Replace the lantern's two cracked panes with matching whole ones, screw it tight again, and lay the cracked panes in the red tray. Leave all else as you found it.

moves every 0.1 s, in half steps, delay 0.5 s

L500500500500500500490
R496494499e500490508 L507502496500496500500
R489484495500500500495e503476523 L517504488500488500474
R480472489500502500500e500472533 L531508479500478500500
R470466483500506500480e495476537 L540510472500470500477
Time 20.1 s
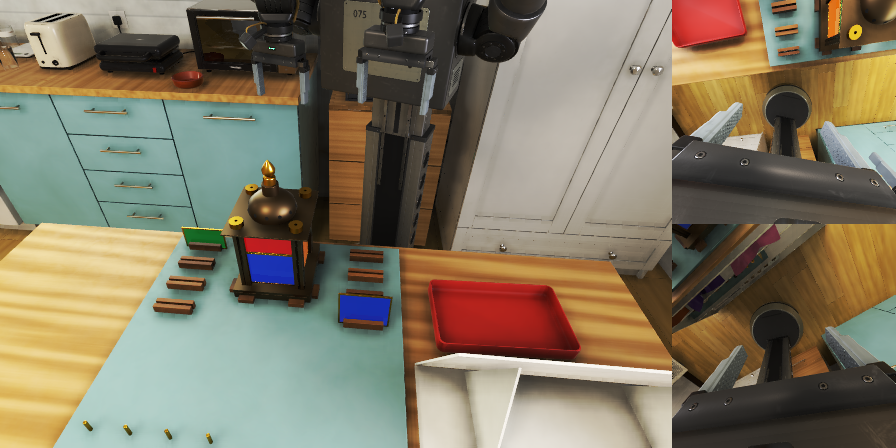C539 R470589484500600500410500544110e415505509 L528573432500600500410500544110e589481442

R461468477500516500500e497474538 L546512466500466500500
R457478476500526500464e500474535 L547512465500464500477
R457486476500532500500e499484527 L546512466500464500500
R454490476500534500474 L546512466500466500485e543528475
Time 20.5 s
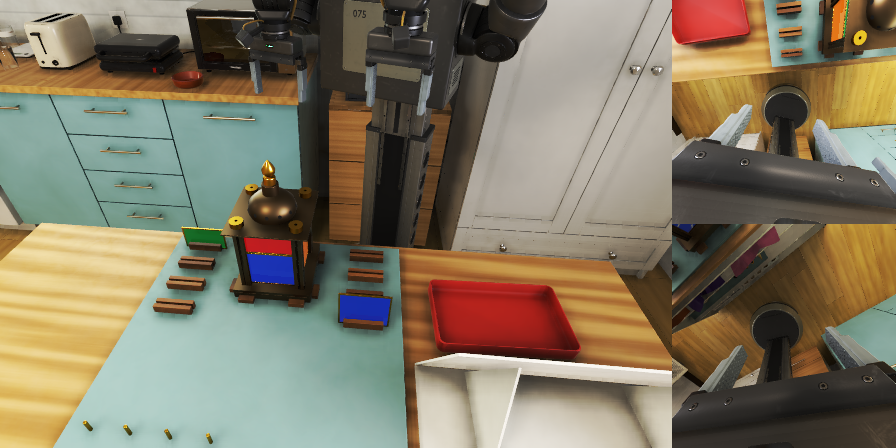C539 R468586482500600500410500544110e415502513 L531574429500600500407500536082e592482441

R453492475499536501500e495498514 L542510470500470500500e540530472
R454492473500534503483e502490513 L533508476500476500500
R454492473501534501500e505490510 L521506484500484500500
R454492476500534500490e499496507 L508502494
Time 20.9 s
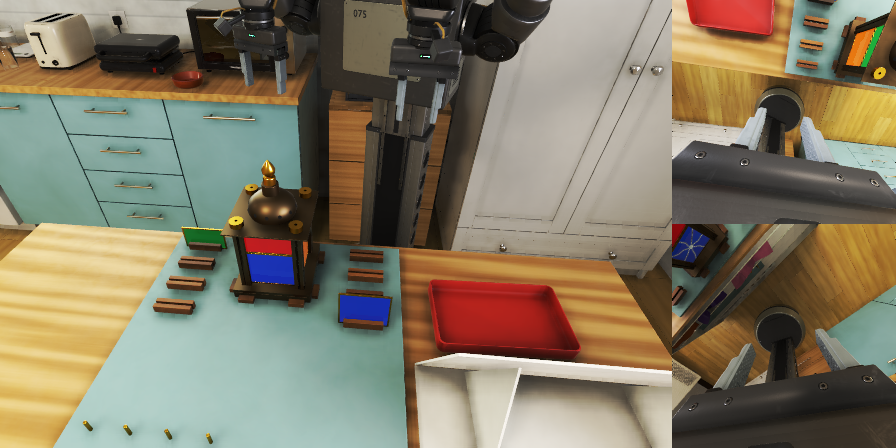C539 R459581478501600500419500558074e414497520 L540576422500600500401500512045e600485438

R458494480499532501500
R464496483499524501500
R477498489500516500500
R491498495
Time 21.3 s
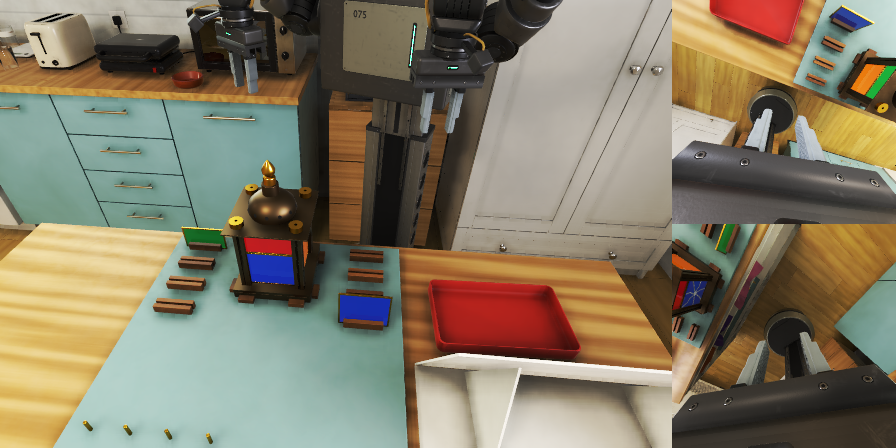C539 R448579471500600501438500579036e414496522 L548578417499600500400499493034e607490434

hold
hold
hold
B500500499
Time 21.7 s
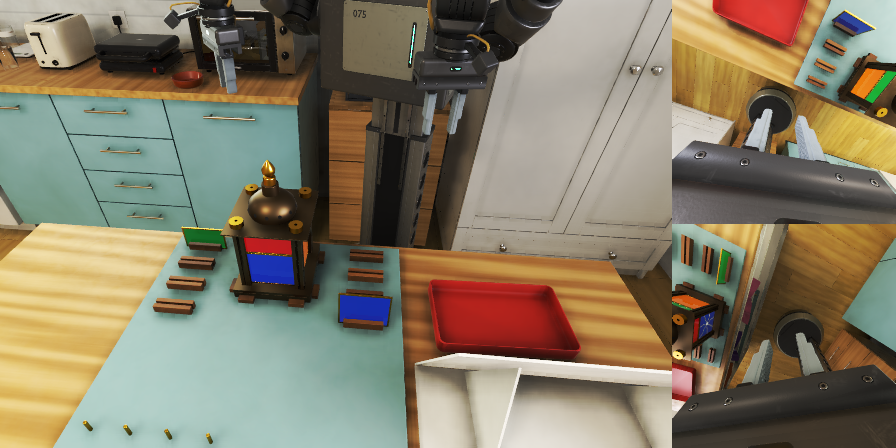C539 R442578468500600500451500587034e413497523 L547578417500600500400500493034e607489434

L500500500 B500500492
B501500479
R499500501 L499500501 B502500465
B502500452
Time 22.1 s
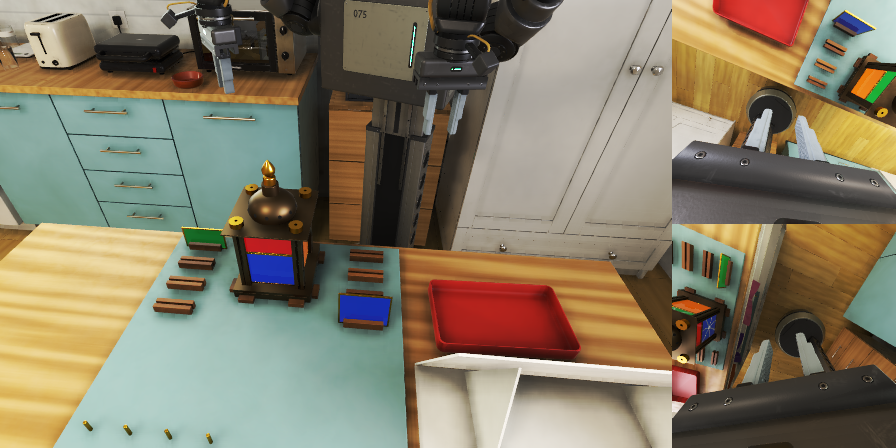C539 R442578468500600500452500588034e413497523 L547578417499600500400500493034e607489434

R493502504 L493498502 B502500442
B502500435
B502500430
L501500501 B503500428
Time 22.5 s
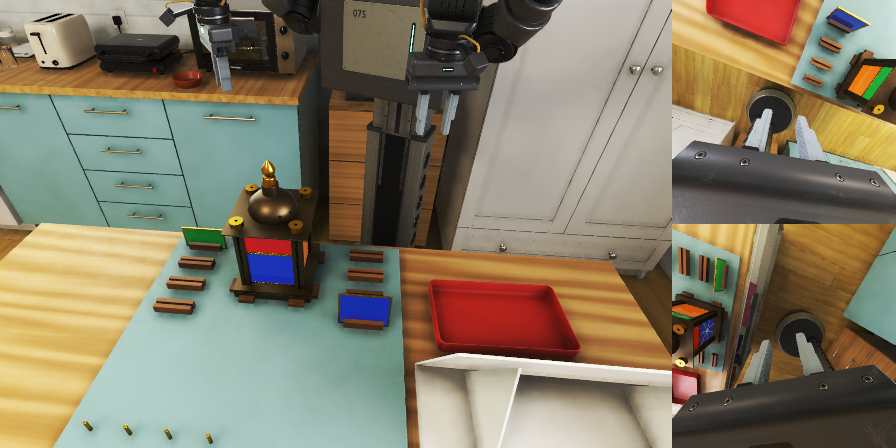C539 R438578474500600500457500590034e412497530 L540578417499600500400499499034e600489430

B503500426
B503500430
B502500435
B502500444
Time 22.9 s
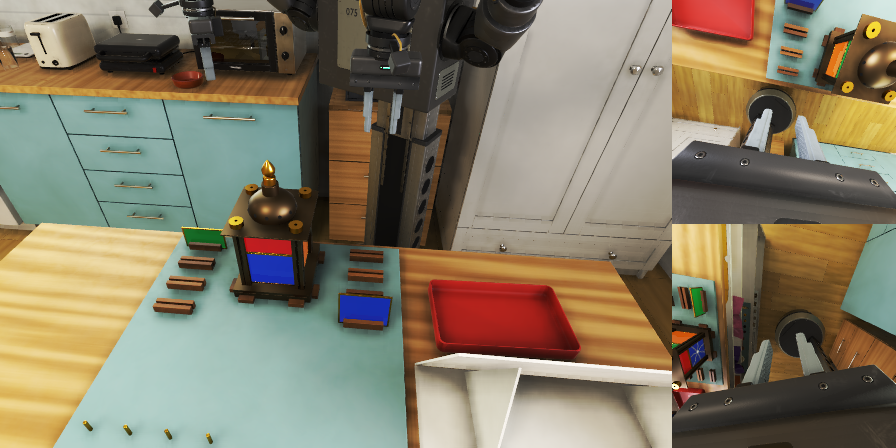C539 R425578495500600500475500597034e411497555 L514578419500600500402500518034e576489421

B502500456
B501500468
R503498494 B501500481
L504500496 B502500494
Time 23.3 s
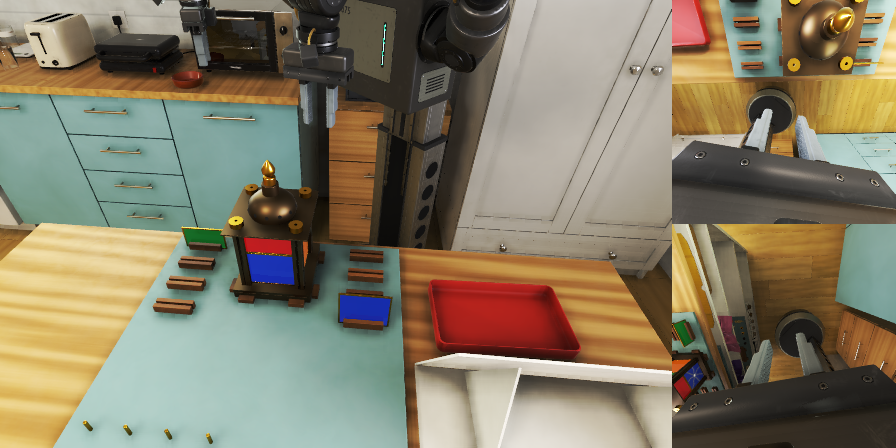C539 R417578521500600500496500600034e415497583 L488578428500600500408500539034e549489416

R501500496 B510500501
B523500502
B536500502
B547500503
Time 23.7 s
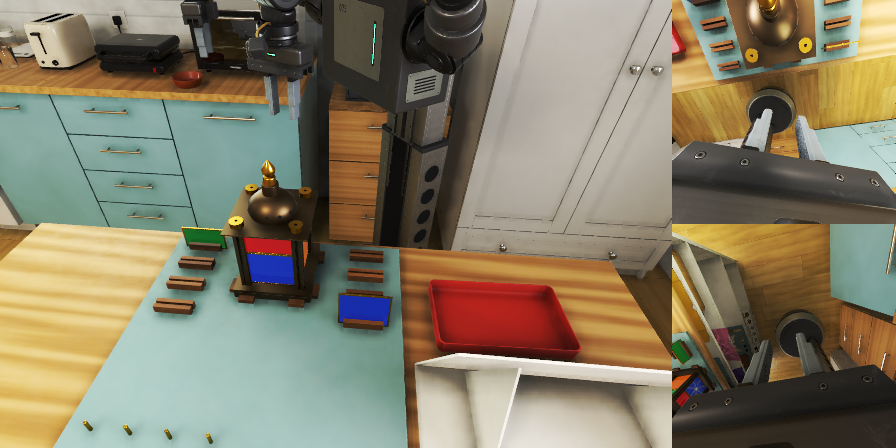C539 R415578534500600500506500600034e420497595 L476578434500600500412500548034e535489416

B555500504
B559500505
B561500505
B560500505
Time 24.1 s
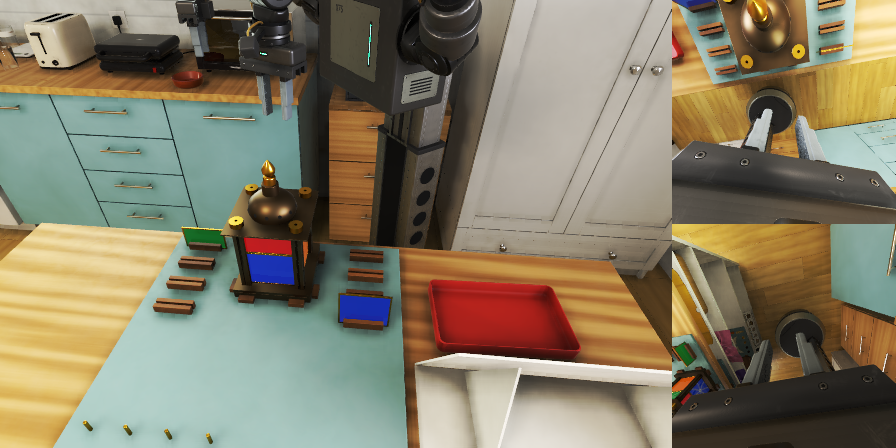C539 R409578529500600500506500600034e412497590 L470577429499600500412499548034e528489411

B555500505
B547500504
B537500503
B526500502
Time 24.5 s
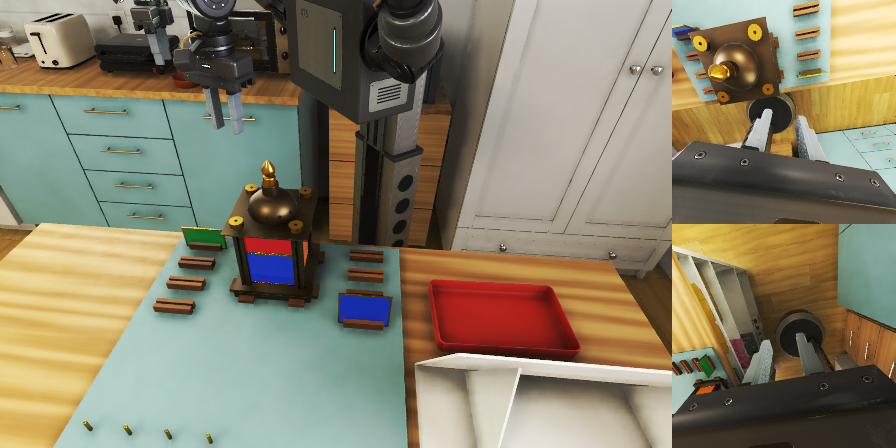C539 R385578513500600500505500600034e390497575 L448578414500600500412500547034e508489397

B512500501
B502500504
B499500513
B499500525
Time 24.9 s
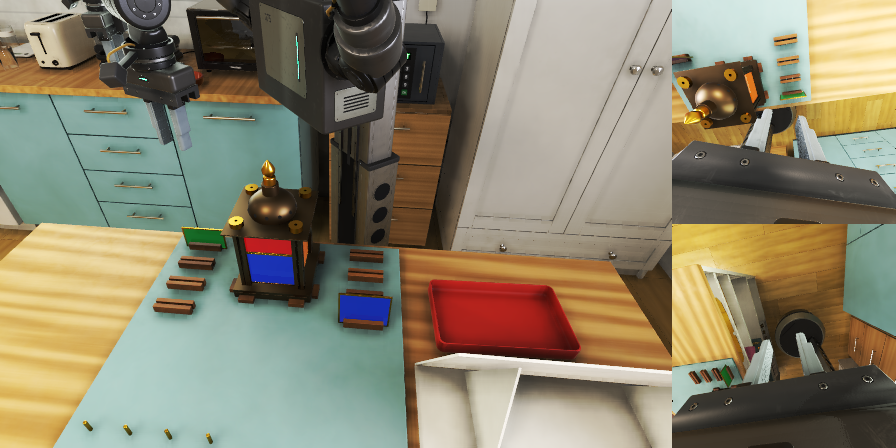C539 R367579500501600500504500600034e372497562 L431579402500600501411500546034e492489386

R500500494 L501502496 B500500536
B500500546
B500500555
B500500563
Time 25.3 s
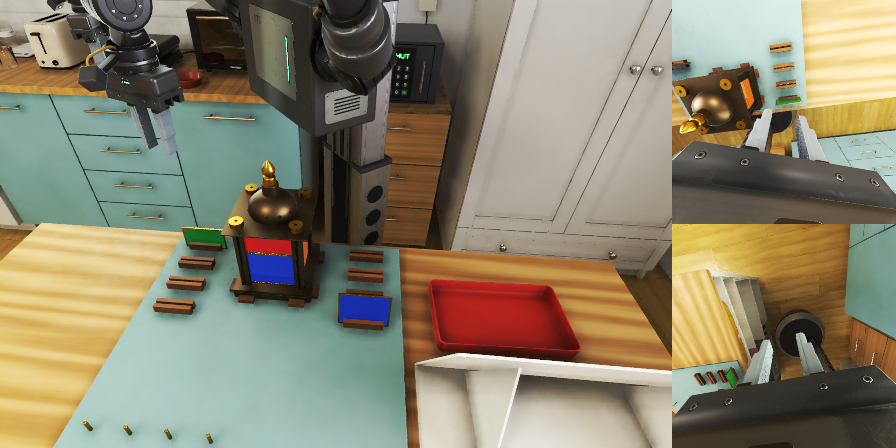C539 R366578496500600500501500600034e368497558 L433578400500600500410500543034e492489384

L506498503 B500500570
R503498500 L504498501 B500500574
L503500500500498500500 B500500577
B500500579
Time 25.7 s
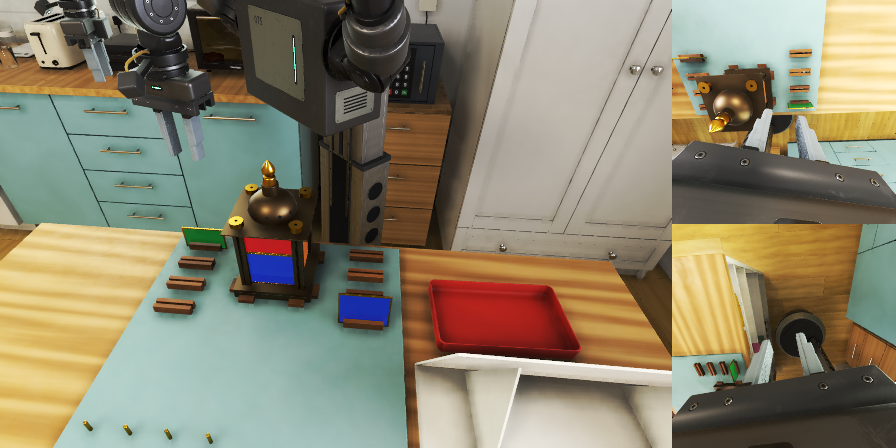C539 R370579476500600500486500599034e363497541 L450578391500600500404500529034e509489385

B500500577
B500500576
L500498503 B500500572
B500500568
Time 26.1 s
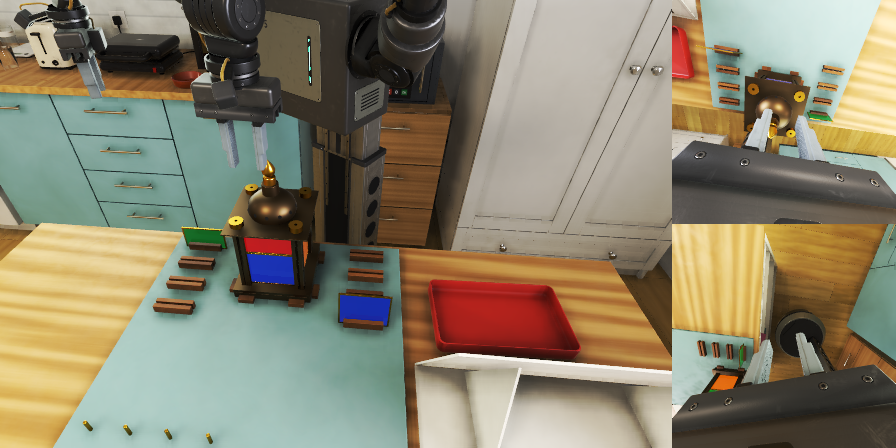C539 R379578453500600500467500594034e360497511 L475578385500600500400500509034e537489392

B500500559
L497500500 B500500552
R497500503 B500500541
B500500532
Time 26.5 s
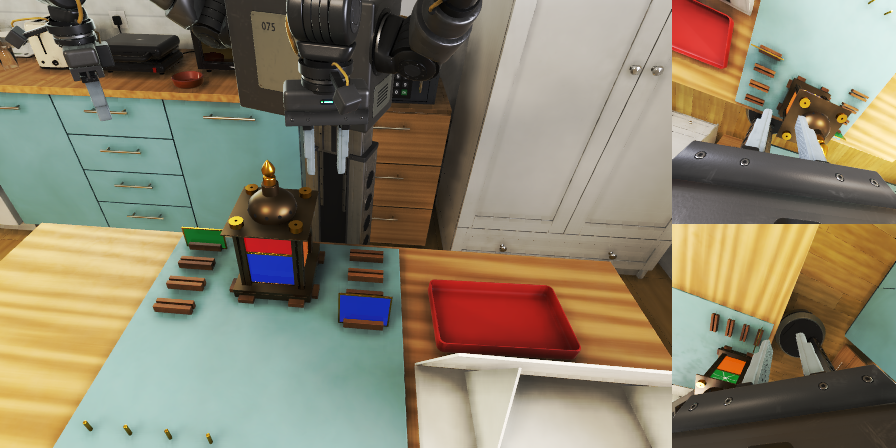C539 R398578425500600500444500583034e364497480 L508578385499600500401499483034e563490405

L496498502 B500500521
B500500509
R496500502
L497500500
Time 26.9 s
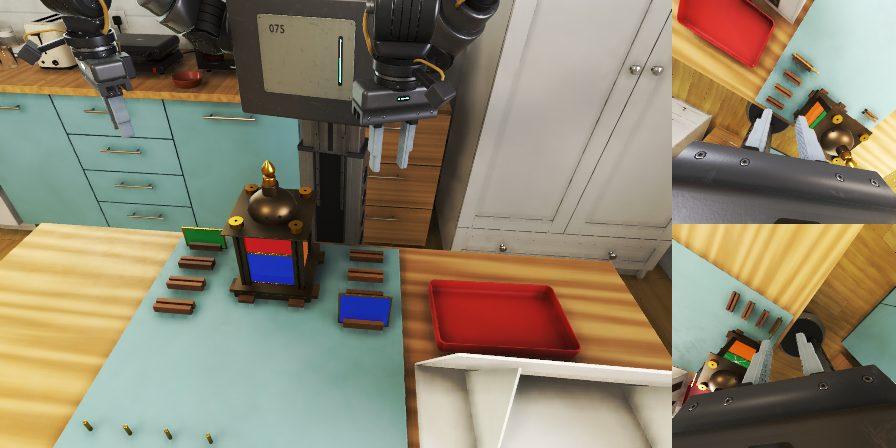C539 R411578413500600500433500574034e370497460 L525578387499600500405499470034e579490417

L497500500500502500500
hold
R503500500
hold
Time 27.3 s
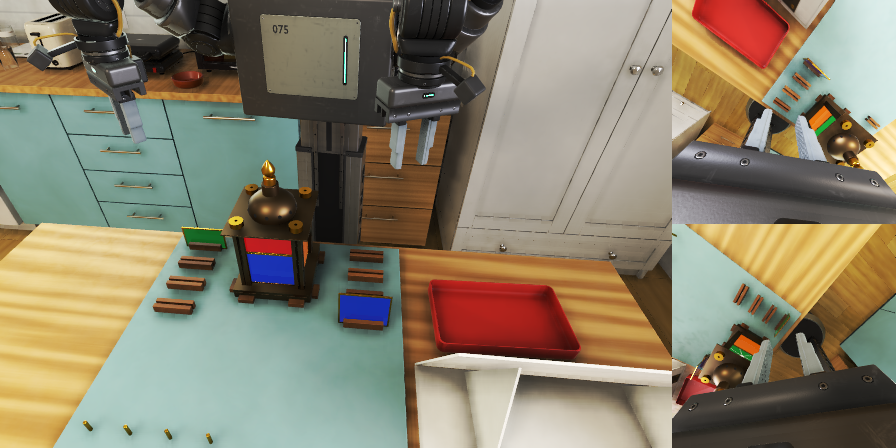C539 R414578411500600500430500572034e372497455 L530578389499600500406499466034e583489421

hold
hold
L486504509500506500500
L471510519500512500500
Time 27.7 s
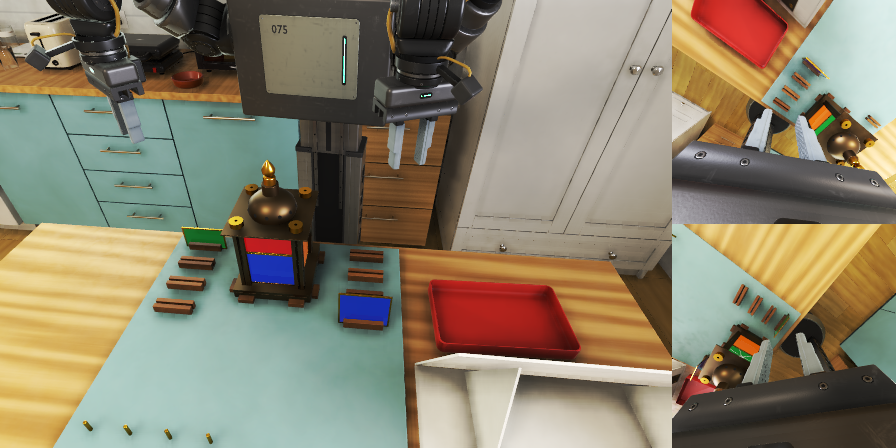C539 R414578411500600500430500572034e372497456 L529578389499600500405499467034e582489420

L451518534500520500500
L436522544500526500500
L424526552500530500500
L418528555500534500500
L415530558500534500500e419498487
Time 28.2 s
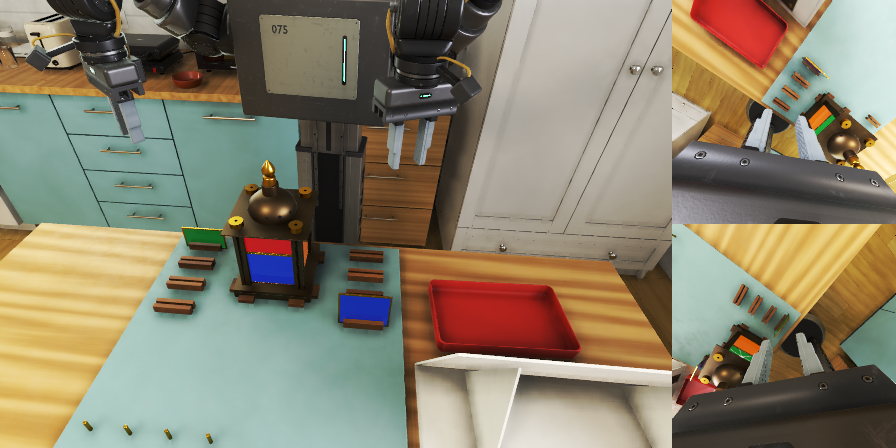C539 R414578411500600500430500572034e372497456 L527579390499600500405499470034e581489420

L417530556500534500500e413498490
L419532550500534500500e415504488
L426534540501532501500e420512485
L441540522501522501500
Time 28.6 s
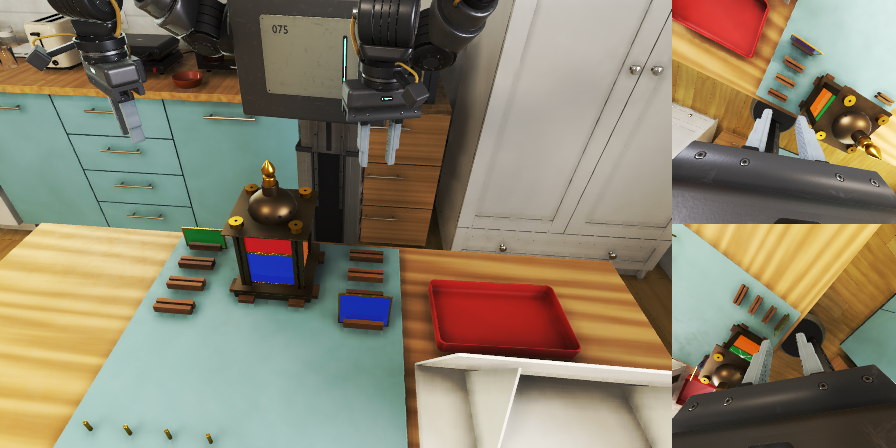C539 R414578411500600500430500572034e372497456 L512584401500600500400500492034e569490416

L456542506
L472538495
L484526493
L491514495499500501500
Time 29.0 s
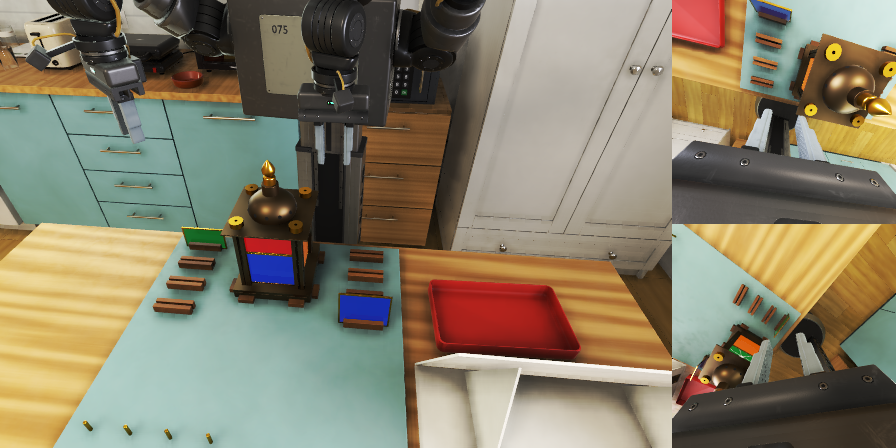C539 R414578411500600500430500572034e372497456 L497590410500600500401500514034e551490414

L496508496
L499504499
hold
hold
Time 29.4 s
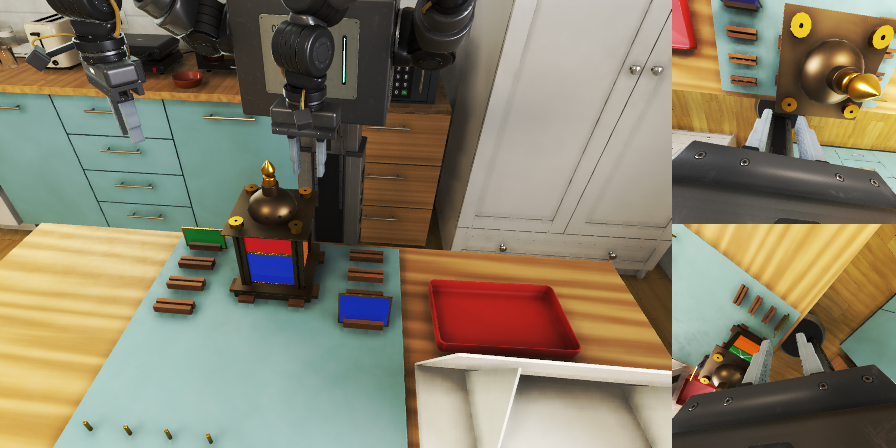C539 R414578411500600500430500572034e372497456 L488598411500600500402500520034e542495410

hold
hold
L499508499
L499518499
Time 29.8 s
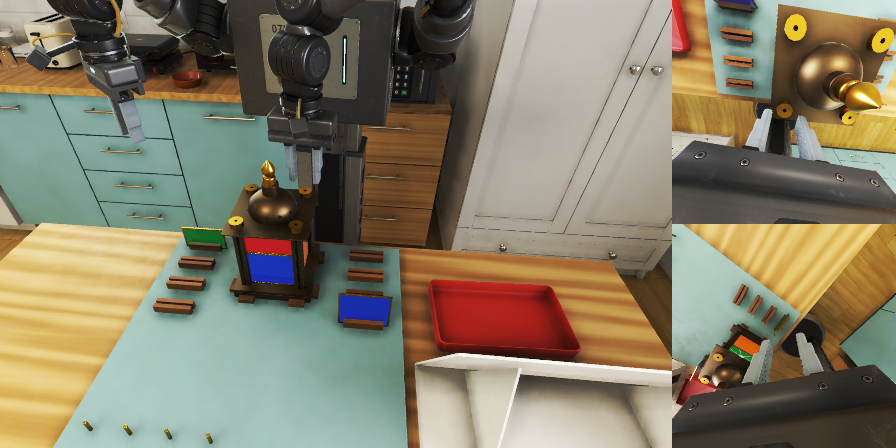C539 R414578411500600500430500572034e372497456 L487600411500600500402500520034e541496409

L500524497
L500524497
L499522499
L500520500
L501512501
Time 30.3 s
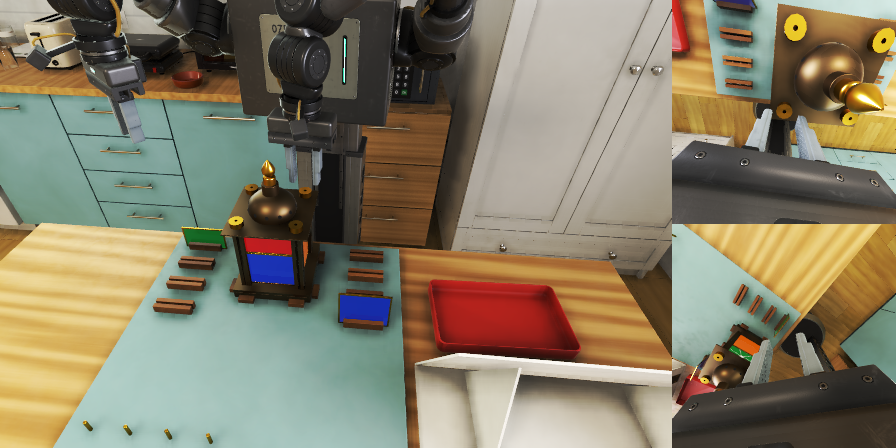C539 R414578411500600500430500572034e372497456 L487602411500600500402500520034e540497409

hold
hold
L500500500500500500481
hold
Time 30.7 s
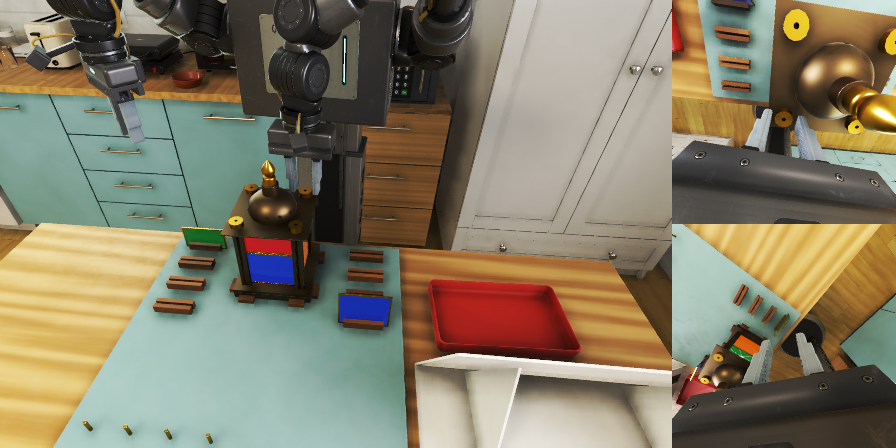C539 R414578411500600500430500572034e372497456 L487607410500600500402500520034e539501406

hold
hold
hold
hold
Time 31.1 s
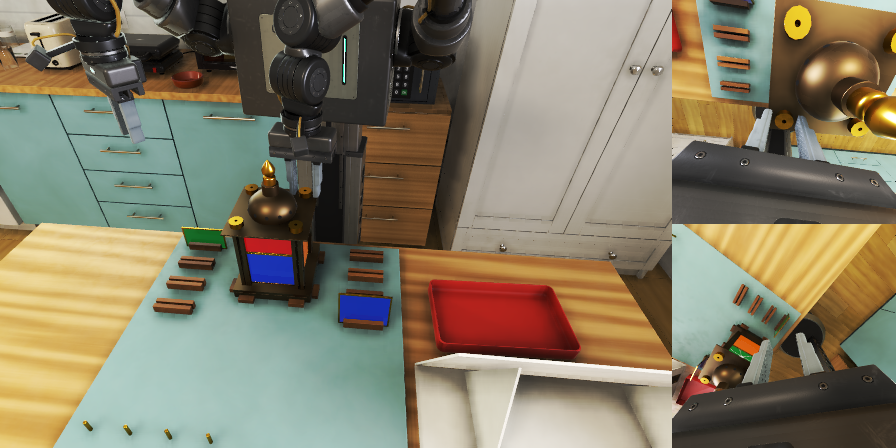C539 R414578411500600500430500572034e372497456 L487607410500600500402500520028e539501406

R500500500500544500500e509486508 L500500500500456500500
R500500500500588500500 L500500500500412500500
R500498500500606500500 L500500500500390500500e501506496
R500500500500608500500 L500500500500388500500
R500500500500608500500e497504497 L500500500500390500500
R500500500500608500500 L500500500500390500500
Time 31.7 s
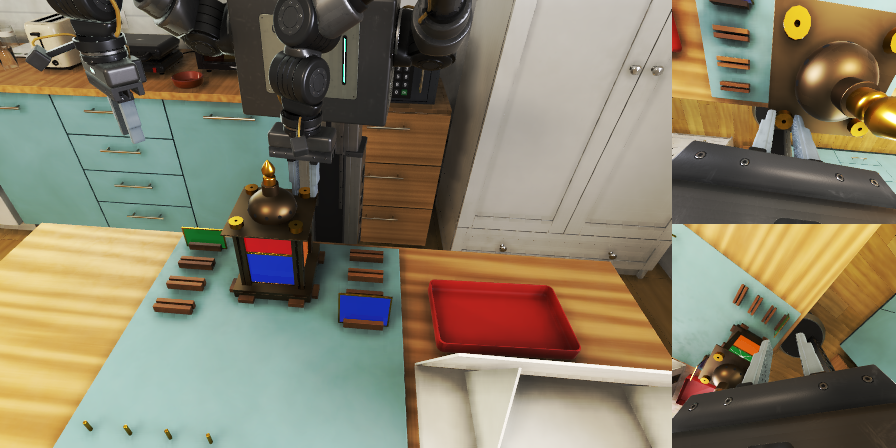C539 R414578411500600500446500584034e372496456 L487607410500600500400500500024e539501406

R500500500500610500500e506492505 L500500500500388500500
R500500500500608500500 L500500500500388500500
R501498501500608500500e504496501 L500500500500388500500e503508494
R500500500500608500500 L500500500500390500500
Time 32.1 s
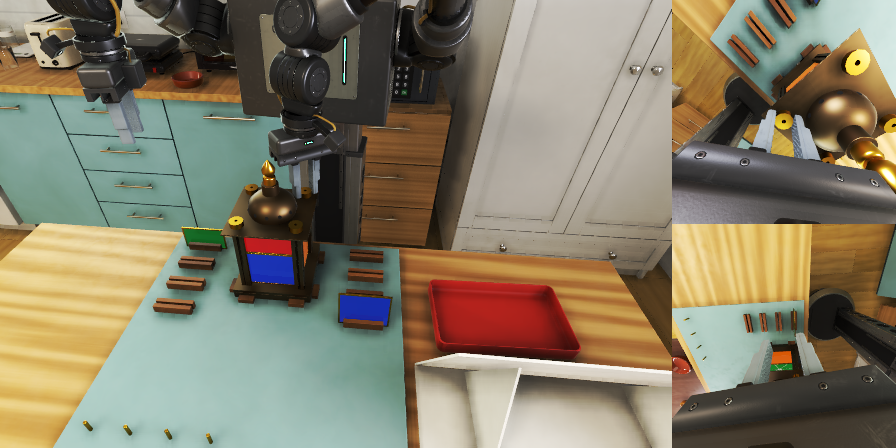C539 R414578411500600500511500599034e372497456 L487607410500600500423500436024e540503405

R500500500501608501500 L499500499501390501500
R500500500501608501500e500502497 L499500499501390501500e504508496
R500500500500608500500e507488507 L499500499500388500500
R500500500500608500500 L499500499500386500500
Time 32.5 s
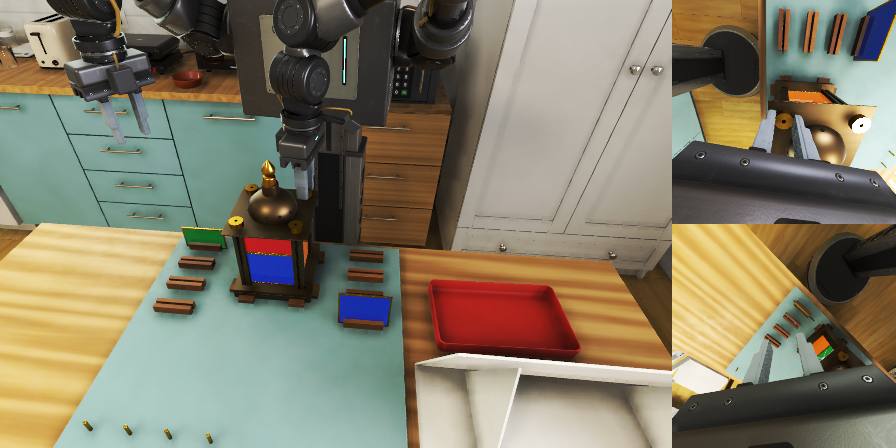C539 R414578411500600500579500561034e372496456 L487607410500600500494500400024e540505403

R500500500500608500500 L499500499500388500500
R499500499500610500500e497506497 L499500499500388500500
R499500499501610501500 L499500499500388500500
R500500500501608501500e504494501 L500500497500388500500e501508496
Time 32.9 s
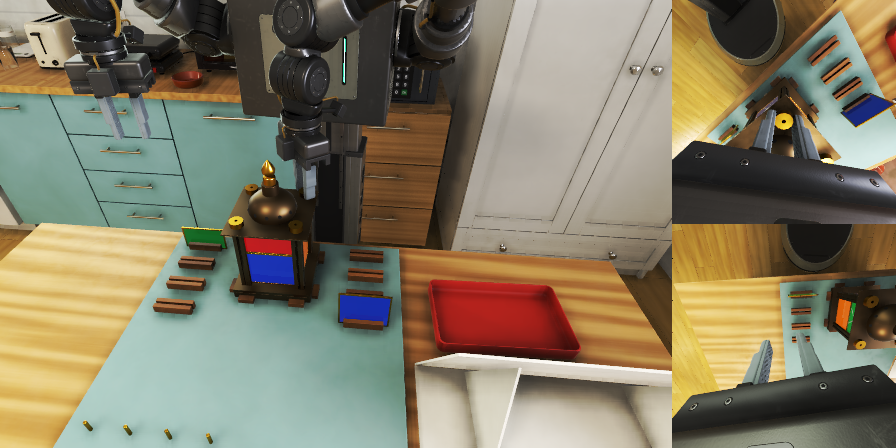C539 R414578411500600500599500488034e373496456 L487607411500600500568500426024e541507402

R500502500500606500500e506490505 L500500497500390500500
R500500500499608501500 L501500499500390500500
R501500499500610500500 L501500499500388500500
R501500499500608500500e496506496 L501500499500388500500
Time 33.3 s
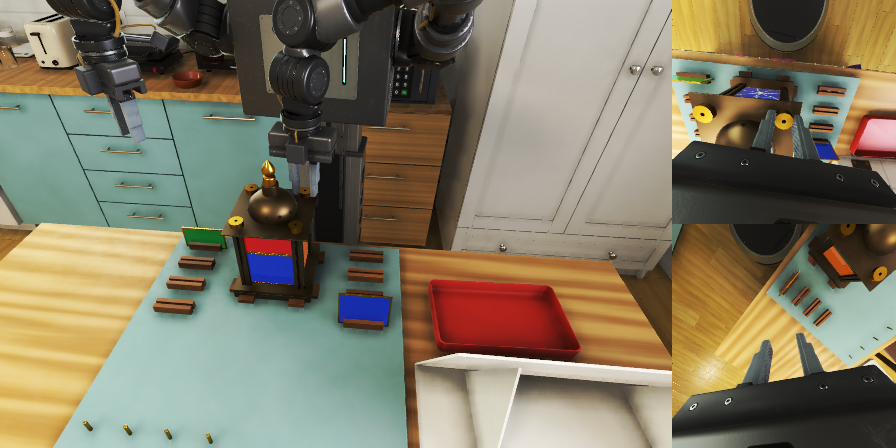C539 R414578411500600501553500415034e372497456 L487607411500600500600500508024e542510400

R500500500500608500500 L501500499501388499500
R501500501500608500500e506490505 L501500499501390499500e499504499
R500500500500608500500 L501500499501390499500
R500498500500608500500e504496501 L501500499500388500500
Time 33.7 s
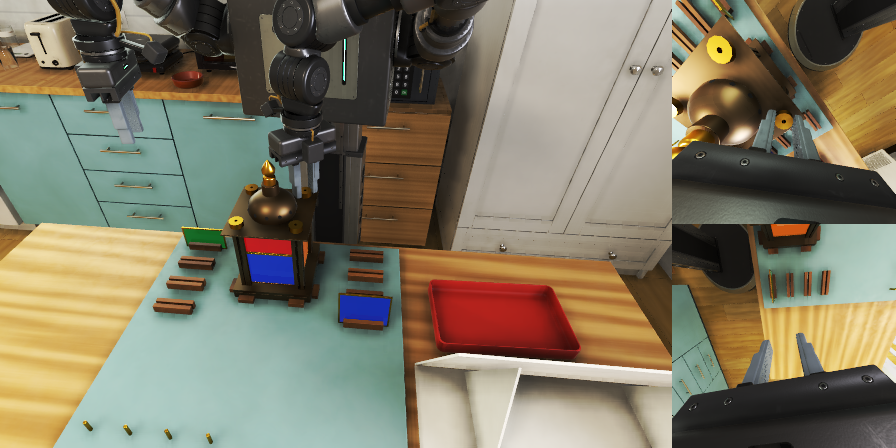C539 R414578411500600500488500401034e372496456 L487607411499600500571500570024e543512399

R501500499500608500500 L501500499500388500500
R501500499500602500500 L501500499500396500514
R500500500500566500500 L500500500500432500508
R500500500501524499500
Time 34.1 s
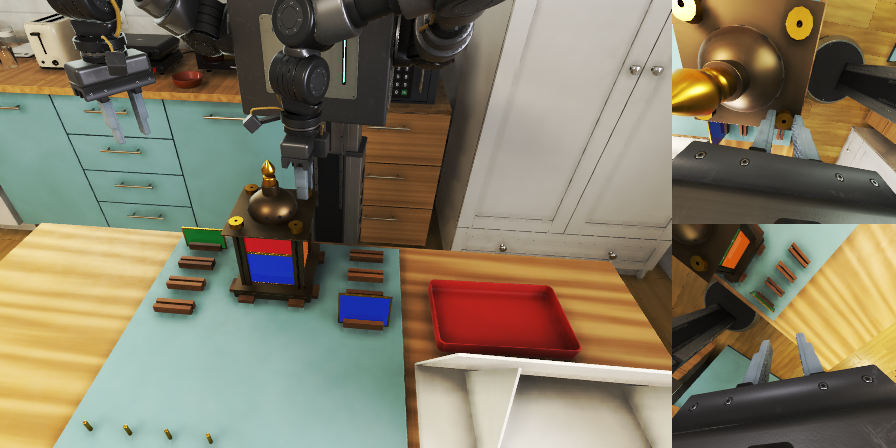C539 R414578411500600500416500446034e372496456 L487607410500600500488500599024e543513398

hold
R501500501500500500500
hold
hold
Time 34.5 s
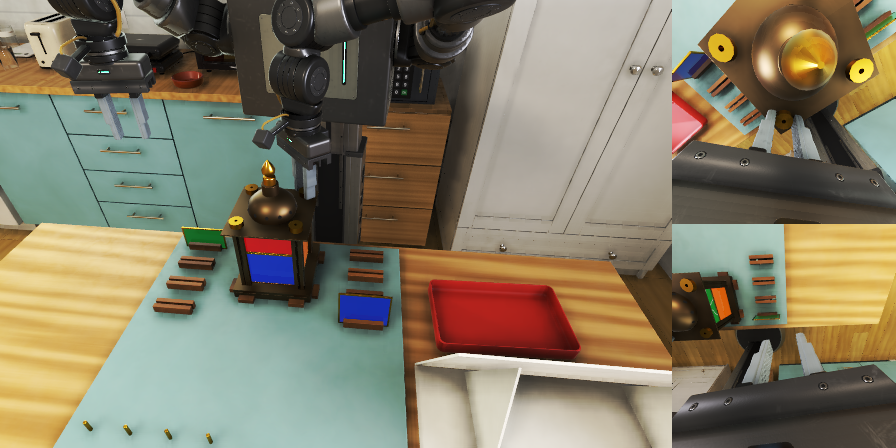C539 R414578411500600500400500500034e372497456 L487607410500600500436500576032e543515397

hold
L500498500500508500500
L500498500500546500500e502490504
L500500500500586500500
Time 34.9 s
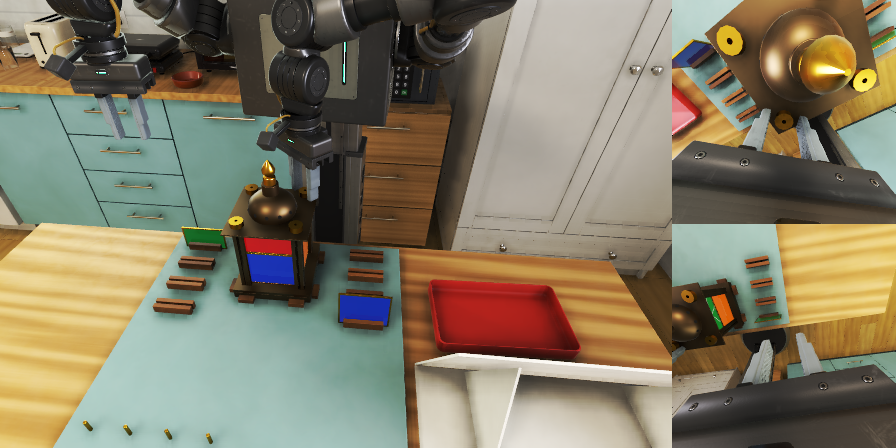C539 R414578411500600500400500502034e372497455 L487607410500600500434500575032e543516397

L501500501500608500500
L501500501500614500500e497488506
L500500500500616500500
R500500500 L500500500500612500500
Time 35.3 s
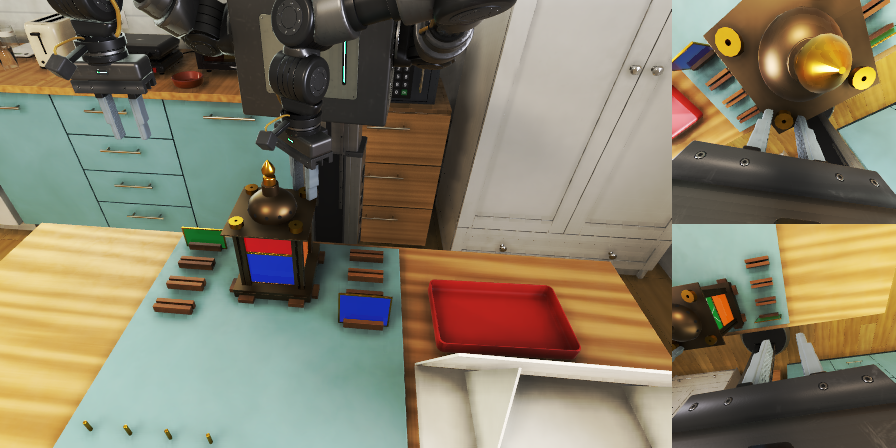C539 R414578411500600500400500502034e372497455 L487607410500600500445500583032e543515397

L500500500500612500500e499490507
L500500500500614500500
L500498500500614500500
L500498500499614501500e497488506
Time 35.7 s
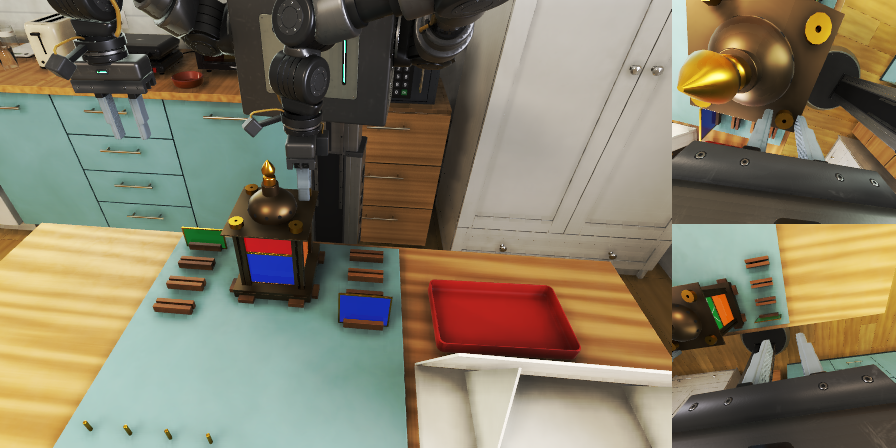C539 R414578411500600500400500502034e372497455 L487607410500600500522500598032e543513398

L500500500499614501500
L503500500500614500500
L501500501500612500500e497488509
L500500500500612500500
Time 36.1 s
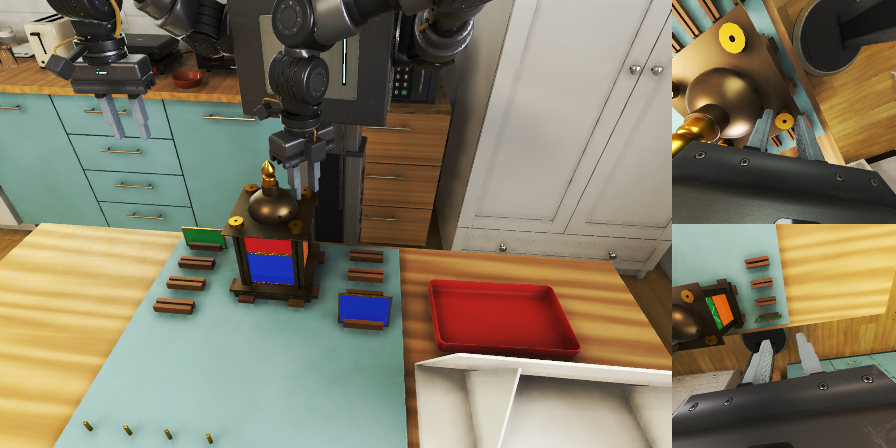C539 R414578411500600500400500502034e372498456 L487607410500600501586500551032e542511399

L500500500500614500500
L500498500500614500500e499488507
L500500500499614501500
L500500500500614500500
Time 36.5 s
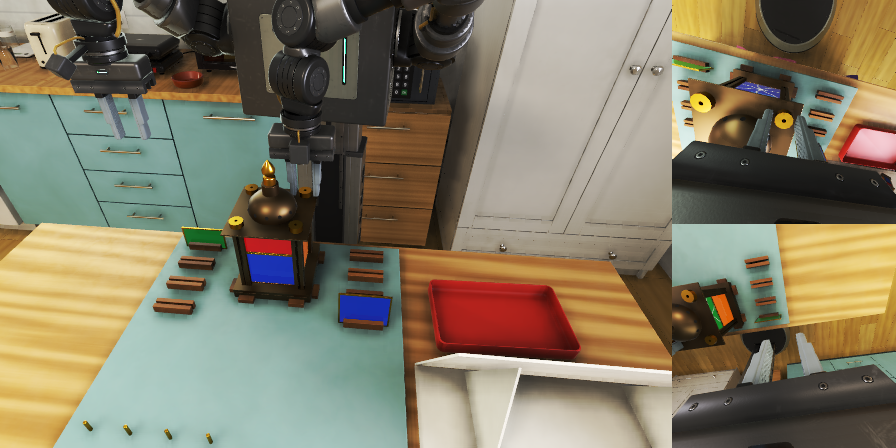C539 R414578411500600500400500502034e372497455 L487607410500600500596500472032e542509401

L500500500500612500500e496488507
L500500500500614500500
L501500501500614500500
L501500501501614501500e499490507
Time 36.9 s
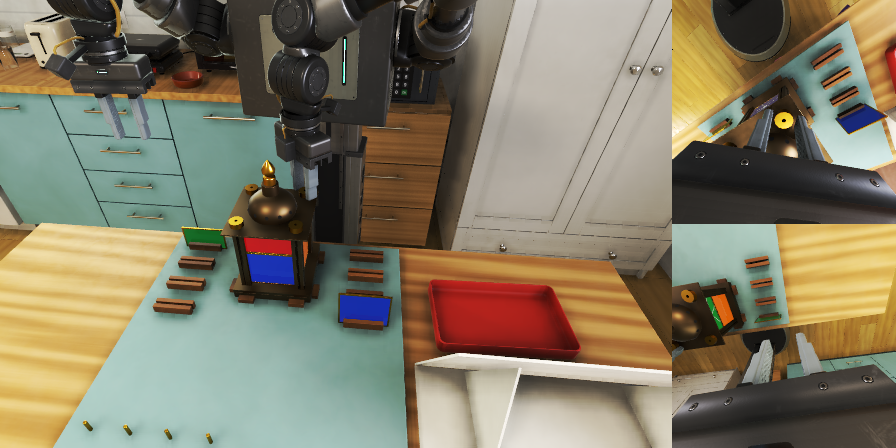C539 R414578411500600500400500502034e372498456 L487607410500600500544500410032e541506402

L500500500501612501500
L500498500500614500500
L500498500500614500500
L500500500500614500500e495488509
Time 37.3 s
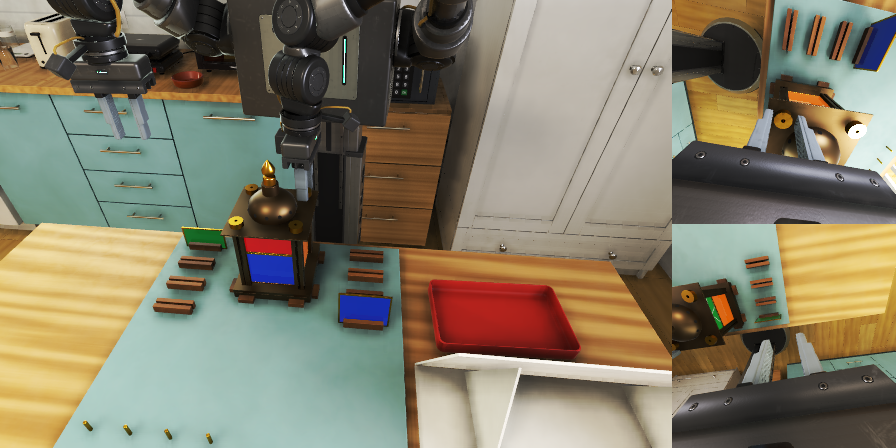C539 R414578411500600500400500502034e372497456 L487607410500600500464500407032e540504404

L500500500500614500500
L501500501500604500500
L501500501500568500500
L500500500500528500500
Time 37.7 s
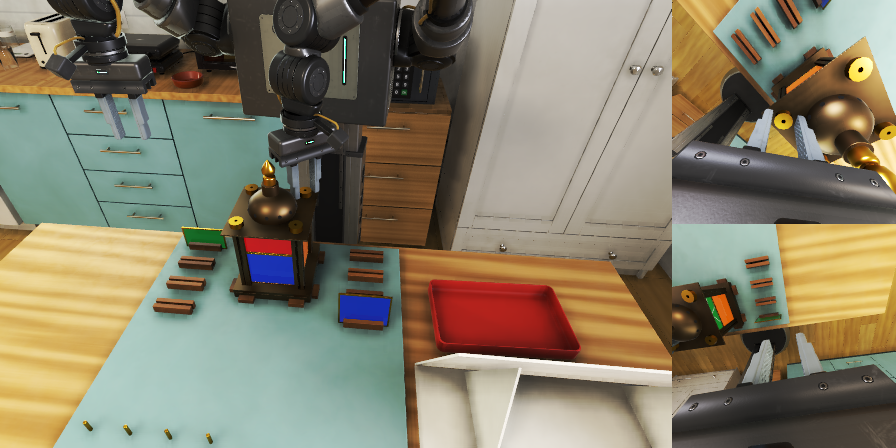C539 R414578411500600500400500502034e372497455 L487607410500600500404500472032e539502405

hold
L500500500500500500483
hold
hold
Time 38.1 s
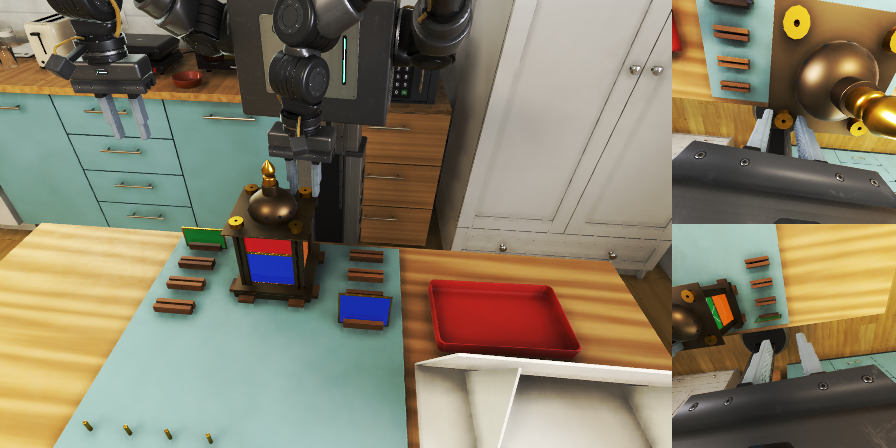C539 R414578411500600500400500502034e372497455 L487607410500600500405500530032e539501406

hold
hold
hold
hold
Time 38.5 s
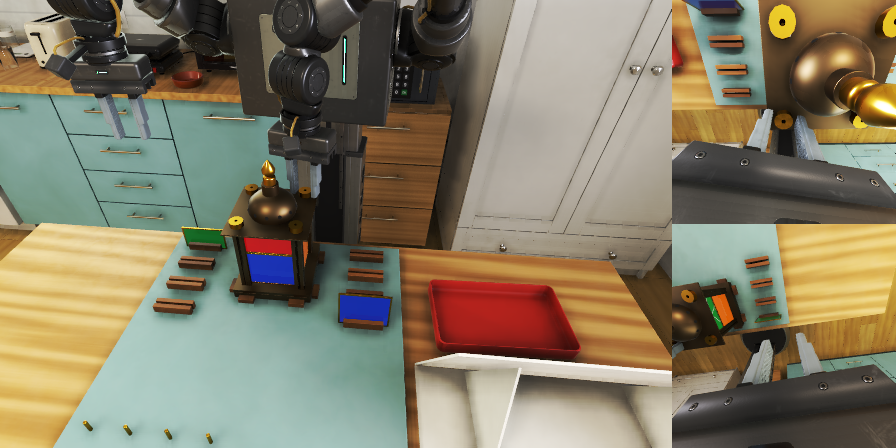C539 R414578411500600500400500502034e372497455 L487607410500600500406500533028e539501406

L500500500500500500490
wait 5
L500500500500454500500e501500501
L500500500500408500500
L500500500500388500500
L500500500500386500500
L500500500500388500500e503506494
L500500500500386500500
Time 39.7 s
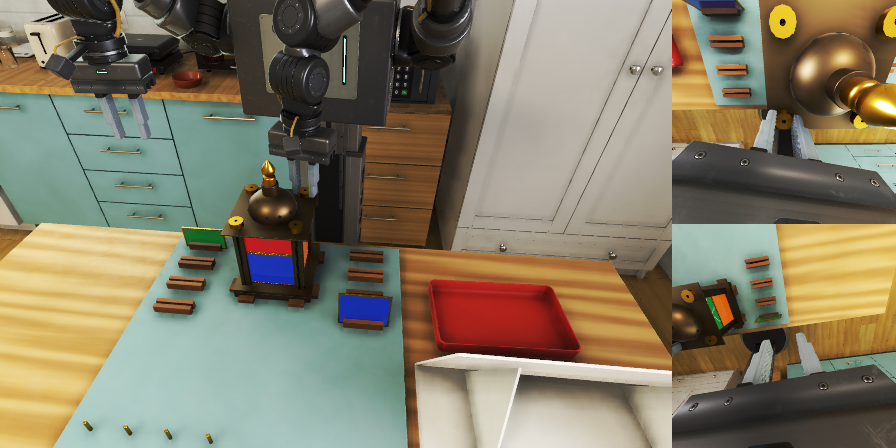C539 R414578411500600500400500502034e372497456 L487607410500600500402500521022e539501406

L500500500500386500500
L500500500500386500500
L500500500500388500500e501506496
L500500500500386500500
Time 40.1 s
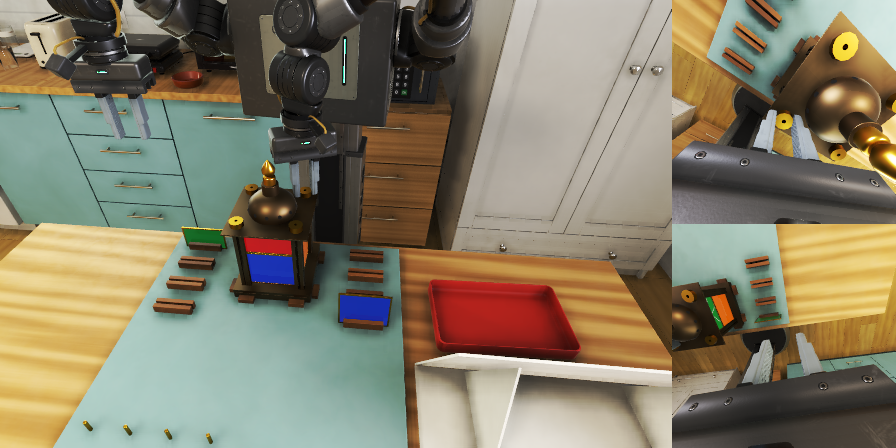C539 R414578411500600500400500502034e372497456 L487607410500600500412500452022e540503405

L500500500500386500500
L500500500500386500500
L499500499500386500500e501508496
L499500499500386500500
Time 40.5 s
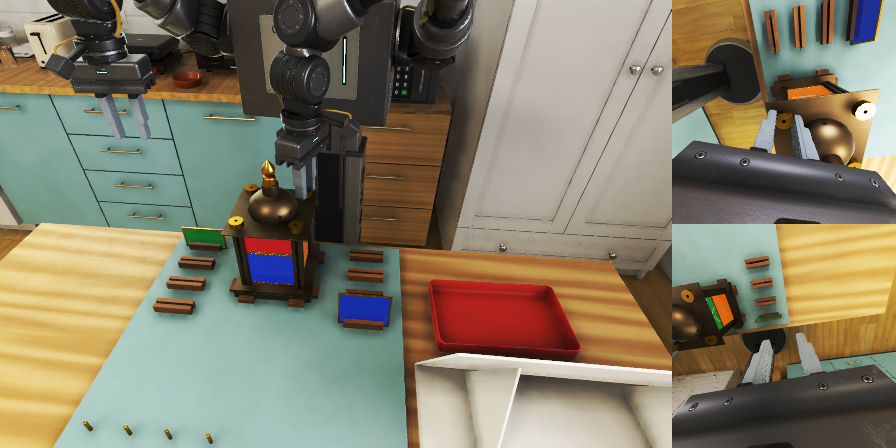C539 R414578411500600500400500502034e372497456 L487607410500600500486500401022e541505403

L499500499500386500500
L499500499500386500500e504508493
L499500499500386500500
L500500500500388500500
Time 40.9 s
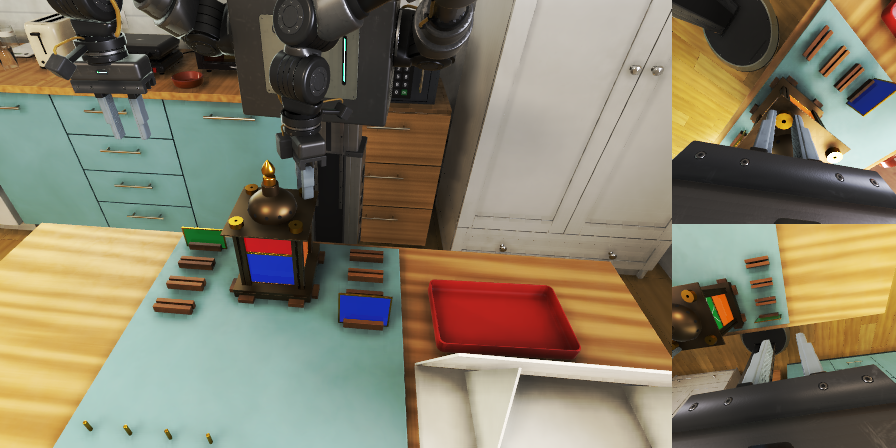C539 R414578411500600500400500502034e372497456 L487607411500600500563500422022e541507402

L501500499500384500500e505508494
L501500499500386500500
L501500499500386500500
L501500499500386500500e503508494
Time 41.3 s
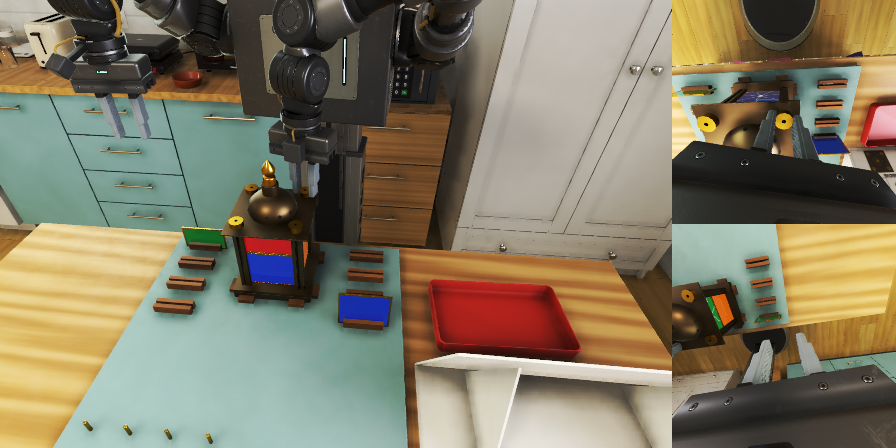C539 R414578411500600500400500502034e372497456 L487607411500600500598500483022e542509401

L501500499500386500500
L501500499500386500500
L501500499500384500500e504508496
L501500499500386500500
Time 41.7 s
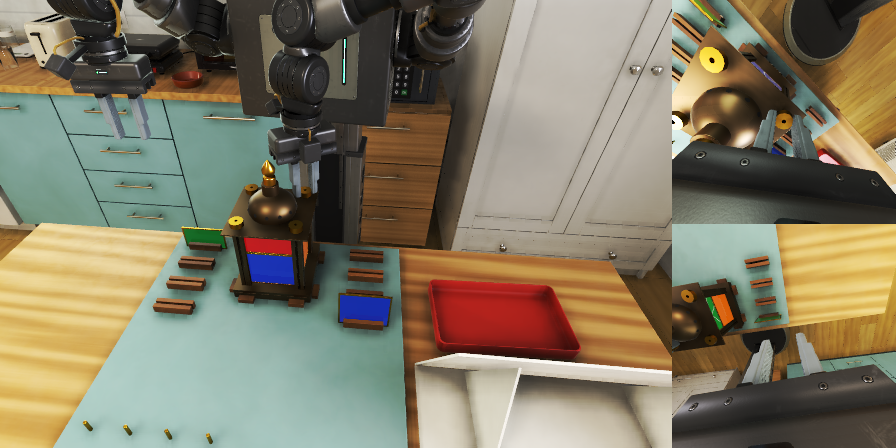C539 R414578411500600500400500502034e372497456 L487607411500600500580500561022e542511399

L501500499500388500500
L500500500500394500514
L500500500500430500510
hold
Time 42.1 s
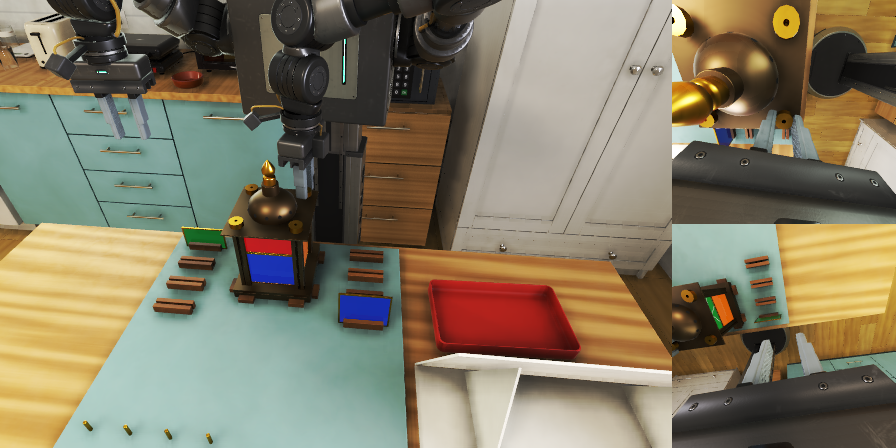C539 R414578411500600500400500502034e372497455 L487607410500600500509500600022e543513398

hold
L501500501500500500500
Le500492503
L500500500500508500500
